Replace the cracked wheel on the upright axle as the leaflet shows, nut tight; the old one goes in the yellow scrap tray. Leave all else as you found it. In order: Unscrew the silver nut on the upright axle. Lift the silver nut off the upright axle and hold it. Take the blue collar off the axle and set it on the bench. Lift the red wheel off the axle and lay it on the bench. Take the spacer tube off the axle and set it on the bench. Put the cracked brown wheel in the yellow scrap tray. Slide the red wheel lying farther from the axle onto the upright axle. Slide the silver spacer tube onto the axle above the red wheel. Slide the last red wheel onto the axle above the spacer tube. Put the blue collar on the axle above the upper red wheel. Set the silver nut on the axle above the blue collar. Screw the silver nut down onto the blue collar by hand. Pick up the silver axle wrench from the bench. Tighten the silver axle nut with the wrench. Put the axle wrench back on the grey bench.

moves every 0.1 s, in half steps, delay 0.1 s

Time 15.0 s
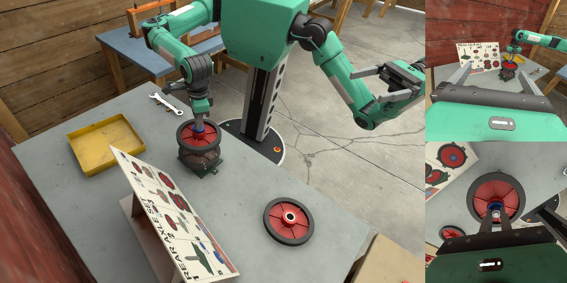C546 R491644403500600500455500589018e450601486 L602590385403514482483508598110e666662442

R499496502500392500500
R499496502500390500500e504506499
R499496502500388500500
R499496502500392500500
R500496502500390500500
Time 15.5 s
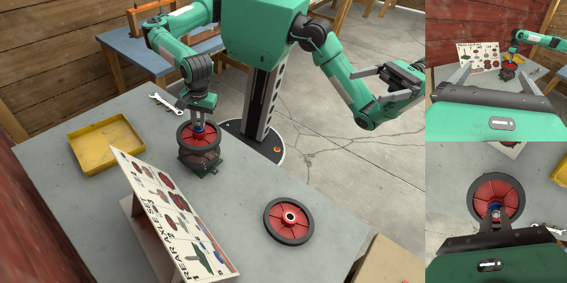C546 R491644403500600500402500520018e450601486 L602590385403514482483508598110e666662441

R500496502500390500500
R500496502500388500500
R500496502500388500500
R500496502500390500500
R500496502500392500500
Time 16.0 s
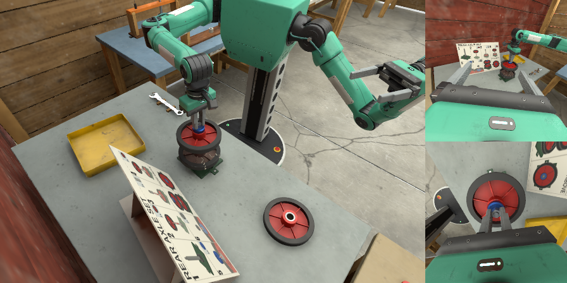C546 R491644403500600500431500428018e450600486 L602590385403514482483508598110e666662441

R500496502500390500500
R500496502500390500500
R501496504500390500500
R501496504500390500500
R501496504500390500500
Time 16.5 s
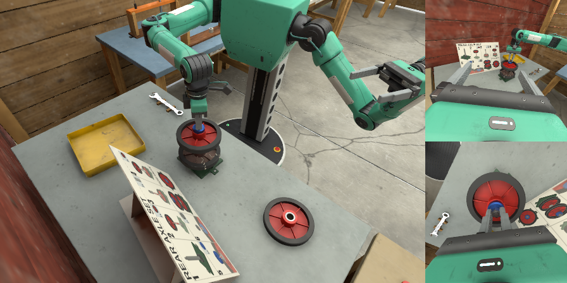C546 R491644403500600500523500403018e450600486 L602590385403514482483508598110e666662441

R501496504500390500500
R501496504500390500500
R501496504500388500500
R501496504500392500500e505508497
R501496504500398500500
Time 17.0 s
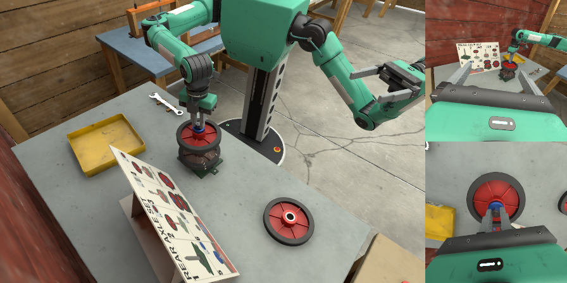C546 R491644403500600500595500468018e449599486 L602590385403514482483508598110e666662441

R501498504500434500500
R501498504500474500500
hold
hold
R499498504500502500512
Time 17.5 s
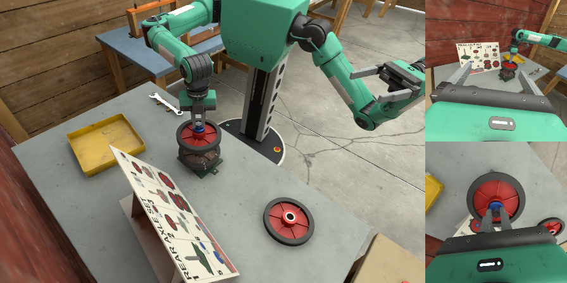C546 R491644403500600500600500507018e450600486 L602590385403514482483508598110e666662441

hold
hold
hold
R499498502500508500500
R500498502500544500500
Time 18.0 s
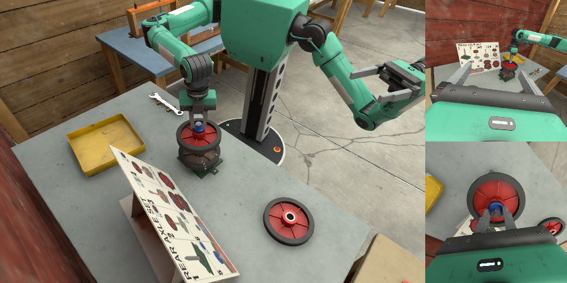C546 R491644403500600500600500506030e450600486 L602590385403514482483508598110e666662441

R500498502500584500500
R501498504500606500500
R499498504500608500500
R499498504500610500500
R499498502500610500500
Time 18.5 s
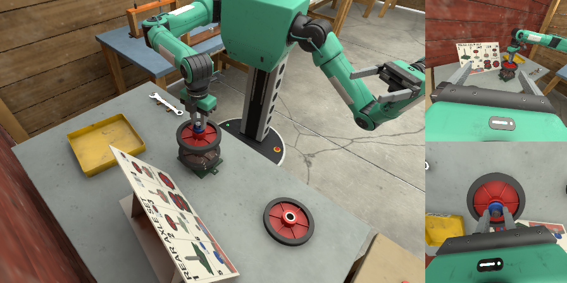C546 R491644403500600500566500425030e450600486 L602590385403514482483508598110e666662441

R500498502500610500500
R500496502500610500500
R499496504498612500500
R499498504498612500500
R499498504500610500500
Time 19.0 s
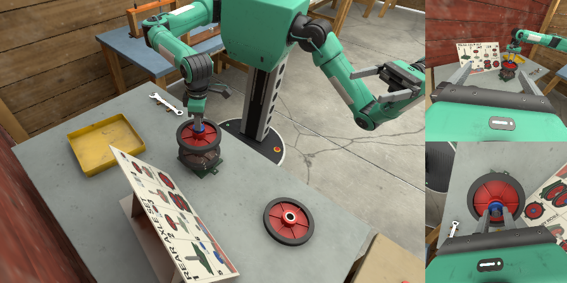C546 R491644403500600500471500404030e450600486 L602590385403514482483508598110e666662441

R500498502500608500500
R500498502500610500500
R500498502500610500500
R499498504500610500500e505512497
R499498504498608500500
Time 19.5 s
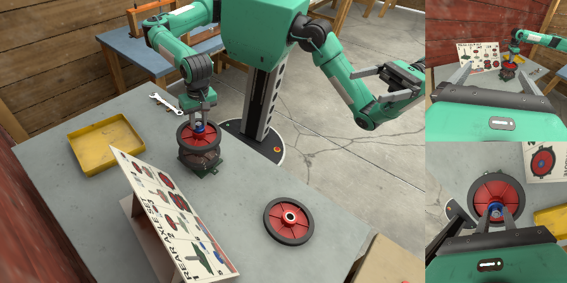C546 R491644403500600500404500472030e450600486 L602590385403514482483508598110e666662441

R499498502498610500500
R499496502500610500500
R501498504500610500500
R501498504500610500500
R501498504500610500500
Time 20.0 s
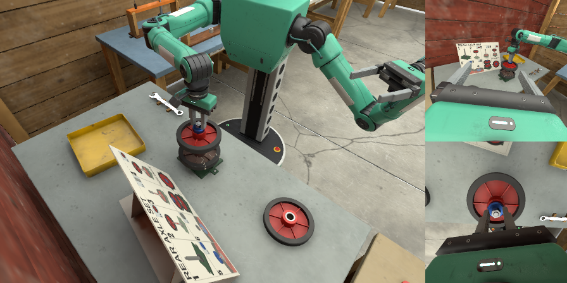C546 R491644403500600500419500559030e450601486 L602590385403514482483508598110e666662440

R499498502500608500500
R499498502500610500500
R499498504500612500500
R501498504500610500500
R500498502500602500500
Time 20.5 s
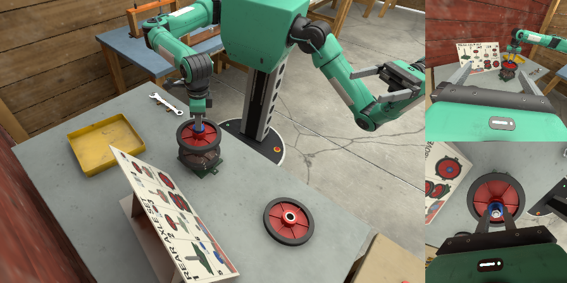C546 R491644403500600500517500599030e450601486 L602590385403514482483508598110e666662440

R500498502500564500500
R499498504500526500500
R499498504
R499498504500500500470
hold
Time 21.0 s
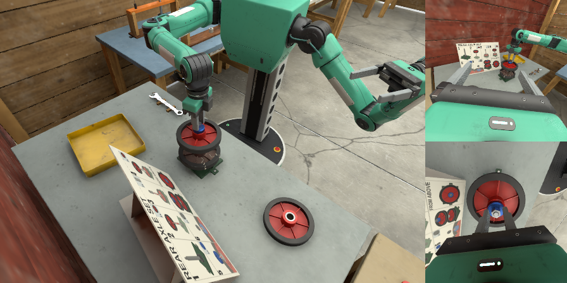C546 R491644403500600500545500590030e450601486 L602590385403514482483508598110e666663440

hold
hold
R500498502500492500500
R500498502500454500500
R500498502500414500500
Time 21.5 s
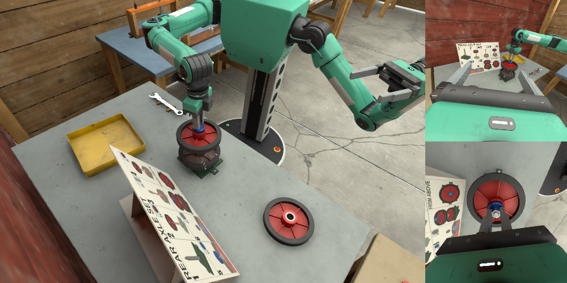C546 R491644403500600500540500592018e450601486 L602590385403514482483508598110e666663440

R501498504500394500500
R501498504500392500500
R501498504500390500500
R501498504500390498500
R501498504500388500500
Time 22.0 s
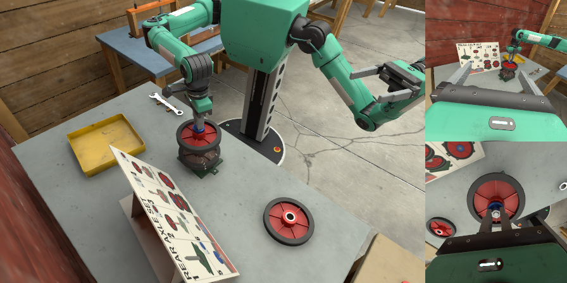C546 R491644403500600500447500585018e450600486 L602590385403514482483508598110e666663440

R501498504500392500500
R501498504500390500500
R501498504500390500500
R501498504500388500500
R501498504500388500500
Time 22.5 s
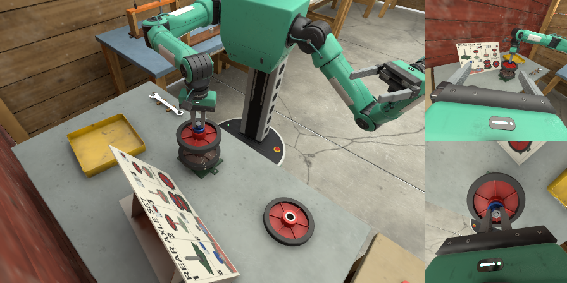C546 R491644403500600500401500490018e450600486 L602590385403514482483508598110e666663440

R499498504500392500500
R499498504500392500500
R499498504500390500500
R499498504500390500500
R499498504500390500500
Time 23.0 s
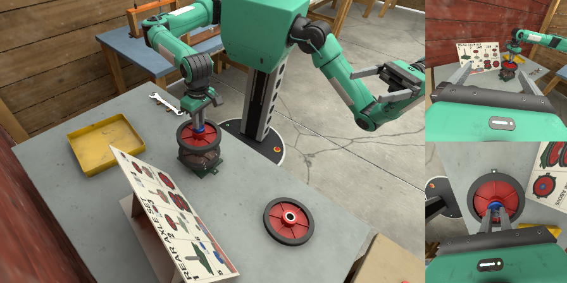C546 R491644403500600500446500416018e450600486 L602590385403514482483508598110e666663440

R499498504500390500500
R499498504500390500500
R499498502500392500500
R499498502500390500500
R499498502500390500500
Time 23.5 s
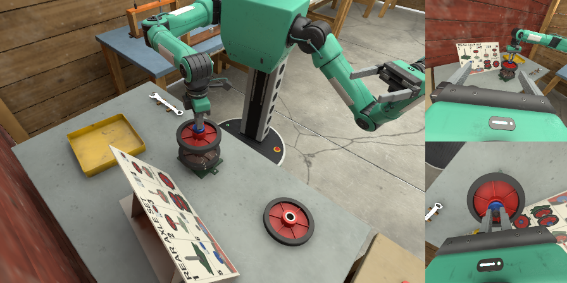C546 R491644403500600500542500409018e450600486 L602590385403514482483508598110e666663440

R499498502500390500500
R499498502500390502500
R500498502498388500500
R500498502500396500500
R500498502500434500500
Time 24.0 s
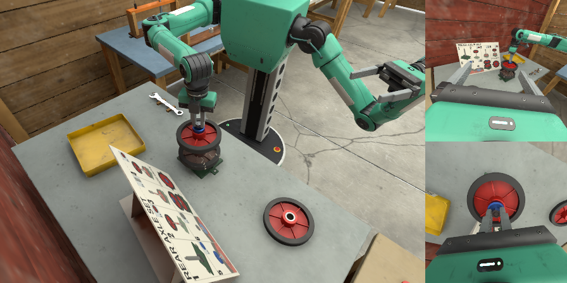C546 R491643403500600500600500496018e450599486 L602590385403514482483508598110e666662440

R500498502498476500500
hold
hold
R499498502500500500512
hold
hold
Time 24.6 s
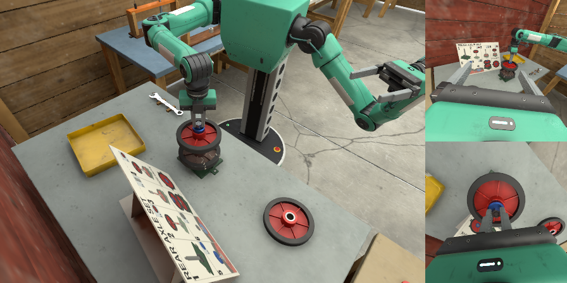C546 R491643403500600500600500507027e450599486 L602590385403514482483508598110e666662440

R501498504
R501498504498508500500
R499498504498544500500
R499498504500584500500
R499498502500606500500
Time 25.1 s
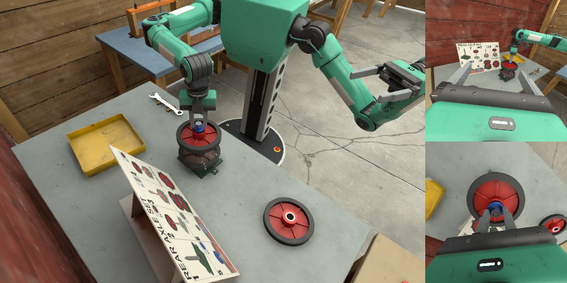C546 R491644403500600500600500493030e450599486 L602590385403514482483508598110e666662440

R500498502500608500500
R500498502500610500500
R501498504500610500500
R499498504500612500500
R499498504500610500500
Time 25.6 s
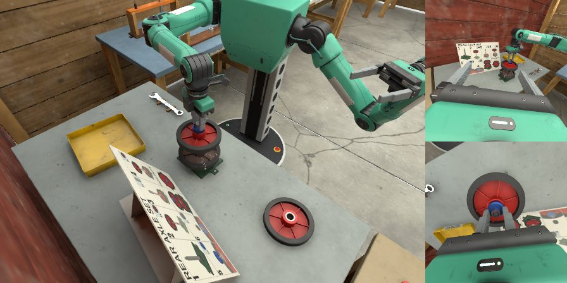C546 R491644403500600500549501413030e450599486 L602590385403514482483508598110e666663440

R499498502498608500500
R500498502498608500500
R501498504500610500500
R499498504500610498500
R499498502500610500500
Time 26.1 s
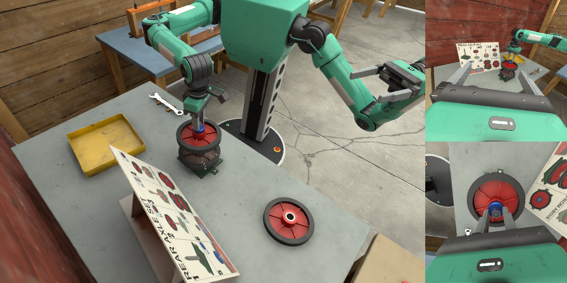C546 R491644403500600500454500411030e450598486 L602590385403514482483508598110e666662440

R499498502500610500500
R501498504500610500500
R501498504498610500500
R501496504500610500500
R499496502500610500500
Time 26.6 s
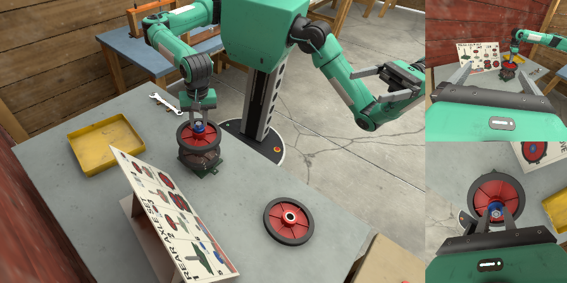C546 R491644403500600500400500502030e450598486 L602590385403514482483508598110e666662440

R499498502500610500500
R500498502500610500500e507508494
R501498504500610500500
R501498504500610500500
R499498504500610500500
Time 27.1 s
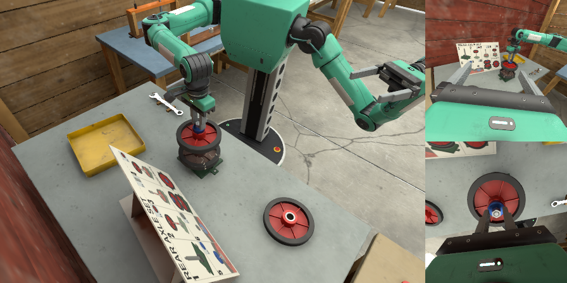C546 R491643403500600500440500580030e450599486 L602590385403514482483508598110e666663440

R499498502500610500500
R499498502500610500500
R501498504500602500500
R501498504500566500500
hold
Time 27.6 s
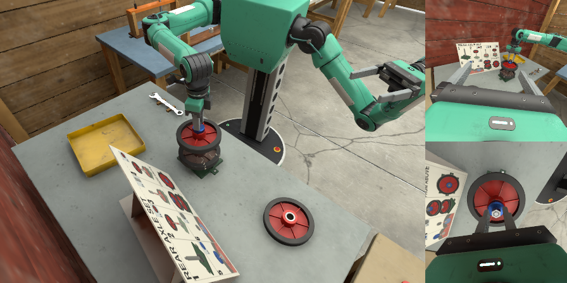C546 R491644403500600500534500594030e450598486 L602590385403514482483508598110e666663440

hold
R499498502500500500470
hold
hold
hold
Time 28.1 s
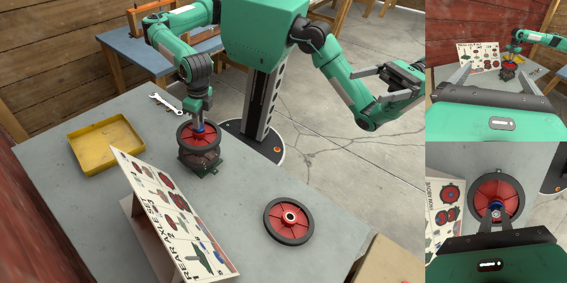C546 R491643403500600500544500590019e450598486 L602590385403514482483508598110e666663440

R501498504500492500500
R501498504500454500500
R501498504500416500500
R499498504500394500500
R499498502500392500500
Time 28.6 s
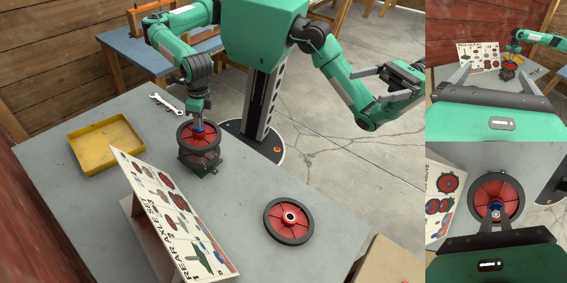C546 R491643403500600500514500599018e450598486 L602590385403514482483508598110e666663440

R499498502500392500500
R500498502500390500500
R500498502500390500500
R500498502500392500500
R499498502500392500500
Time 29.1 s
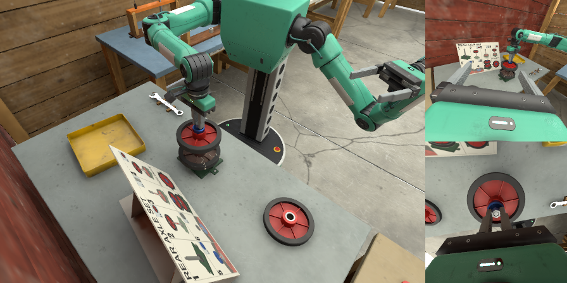C546 R491643403500600500418500558018e450598486 L602590385403514482483508598110e666663440

R499498502500390498500
R499498502500390498500
R500498502500392500500
R500498502500392500500
R500498502500390498500
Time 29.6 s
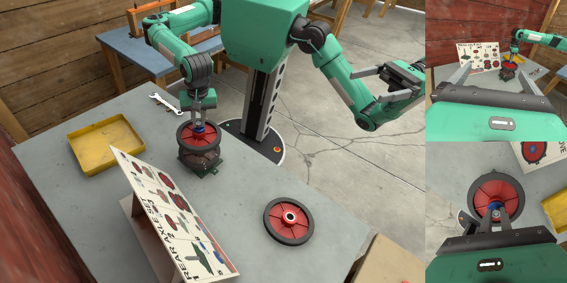C546 R491643403499600500407500463018e450598486 L602590385403514482483508598110e666663440

R500498502500390498500
R500498502500390500500
R501498504500390500500
R501498504500392498500
R501498504500390500500
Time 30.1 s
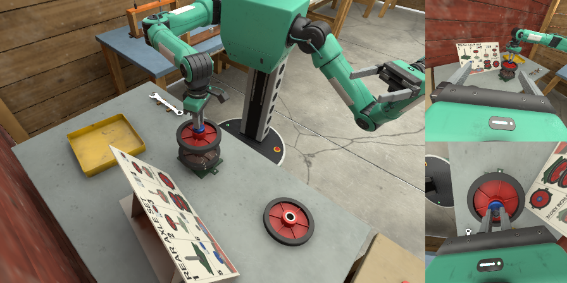C546 R491643403500600500482500402018e450598486 L602590385403514482483508598110e666663440

R501498504500392500500
R501498504500390500500
R501498504500390500500
R501498504500390500500
R501498504500398500500
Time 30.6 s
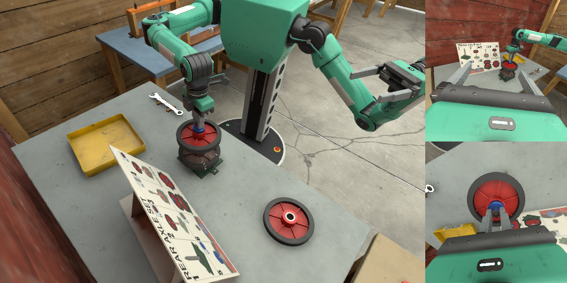C546 R491643403500600500572500431018e450598486 L602590385403514482483508598110e666663440

R501498504500434500500
R499498502500476500500
hold
hold
R501482504500500500500 L477506508501498496500e498496509
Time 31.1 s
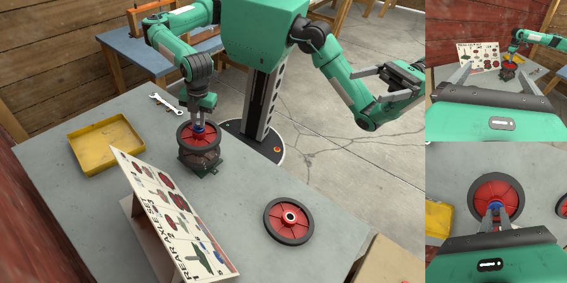C546 R491643403500600500593500464018e450598486 L602590385403514482483508598110e666663440

R499466506 L454516513502498491493
R489452515496502501500 L429526519505496486500
R478452528492506500500 L413534521506494484495
R457466552486510501500 L402534522506494482500
R440488574481514505500 L399536524508494482496
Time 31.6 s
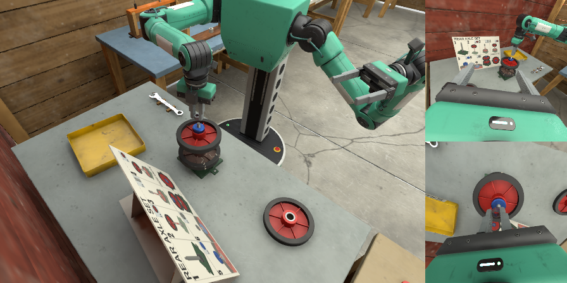C546 R489635405499600497593500463018e446593489 L588596388405523480481506598098e668660441

R430504587477516506500 L399536524507494480500
R432510586477516506500 L401536524507494480495
R434516584477516506500 L402538522508494482500
R435518582479516505500 L404536521506494482495
R443516571480514503500 L416530520504494485500e507398453
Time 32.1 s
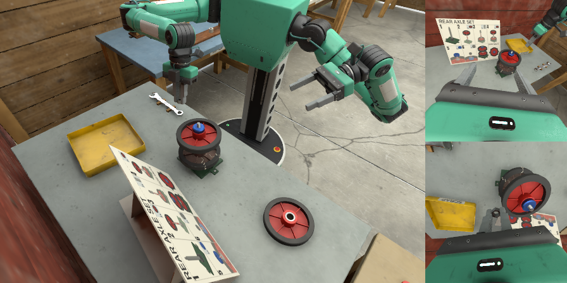C546 R472636426492597477587495451018e422595513 L561606393412541478477503597089e673644434

R453514559484512504500 L434524518505494486500e482438453
R457514554484510504500 L442524514505496488495e442502446
R451520561483512504500 L430528515505496486500e393552433
R440524574481514505500 L410532520506496484496e365558426
R433530582479514505500 L398532523506494482500e357540430
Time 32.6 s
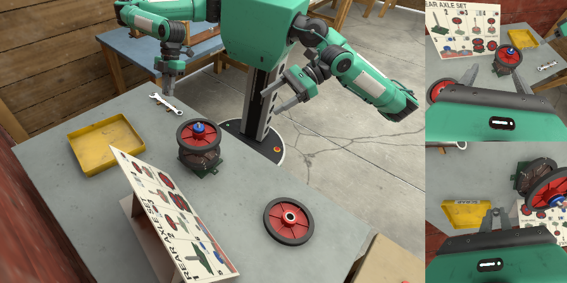C546 R459641442486592462581489443018e410600536 L542614397419554476473502596079e663635420

R432532584477514506500 L397534525505494480495
R437532579479514505500 L401534526505494480500
R444534573481514505500 L405534523506494482496
R455530560484512504500 L407534523506494482500
R466522545488510503500 L413534521506494482500
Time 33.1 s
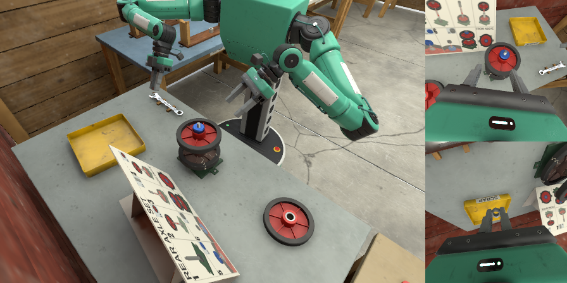C546 R442649463476582448574480436018e404608568 L515624402431568476468501595066e627642406

R481512525492506502500 L430526517505494486500
L449520512504496491500
L475508506503498495500
L495502503501500498497
hold
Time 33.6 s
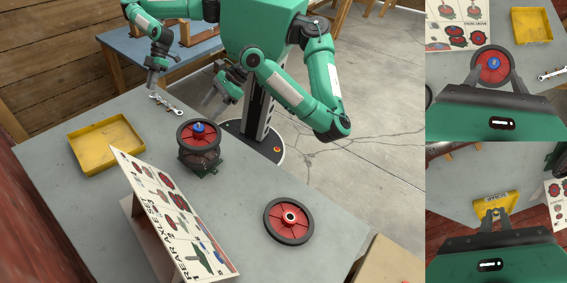C546 R437653469473578444571477434018e405610579 L498631406440577477464500593066e605642403

L502498501
hold
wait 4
L504496501
R504498499
hold
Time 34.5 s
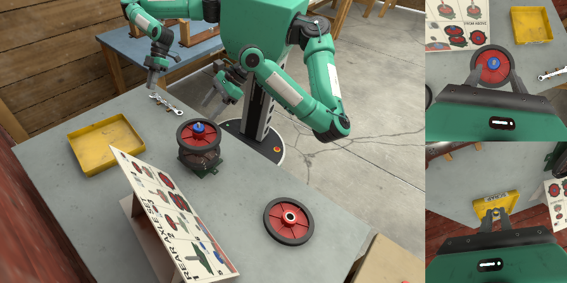C546 R437653469473578444571477434018e405610579 L498631406440577477464500593063e605642403

L502498501
hold
hold
Le513480493
Le529452483
Le538434478
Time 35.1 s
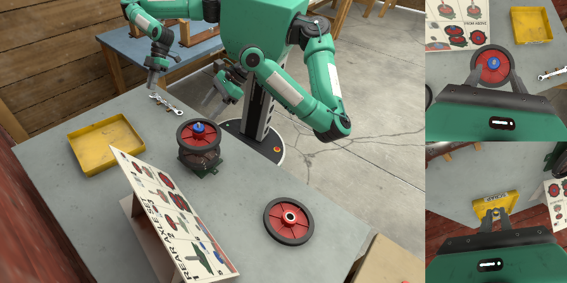C546 R438653468473578444571477434018e405610578 L498630406440577477464500593063e608637402

Le537432481
L502498501e533430484
Le530430487
L504498501e524428490
L504498501e521430493
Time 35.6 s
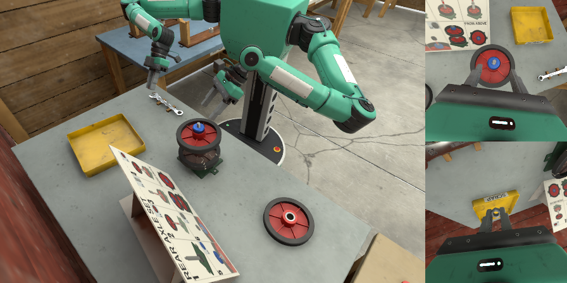C546 R438653468473578444571477433018e405610578 L498630406440577477464500593063e616618397

Le516446496
hold
hold
hold
hold
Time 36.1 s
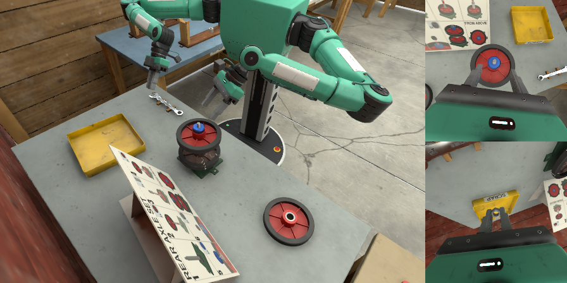C546 R438653468473578444571477434018e405610578 L498630406440577477464500593063e618611397

L488514495
L476532487
L467546481
L463552482
L472544488
